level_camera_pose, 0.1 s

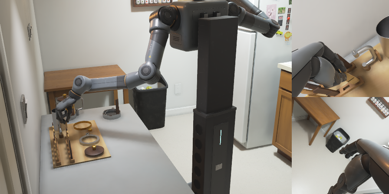R 530 261 2215, 0 100 0, -49 0 87, 96, tips 17 -13 122, 29 106 123, 6 107 125, -18 107 121. L -439 656 1481, 0 100 0, 94 0 33, 0, tips 17 -38 123, 24 -55 124, 6 -54 125, -13 -41 58. Base. Camera 1603, -1 34 94, 100 3 0
R633565804500600500451500587096t500500500i500500500m500500500r500500500 L390664620500600500594500533000t500500500i500500500m500500500r500500500 B500500500

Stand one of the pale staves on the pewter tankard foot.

R632565804 L390660620500600500594500533000t502486495i499506498m500508497r500499498
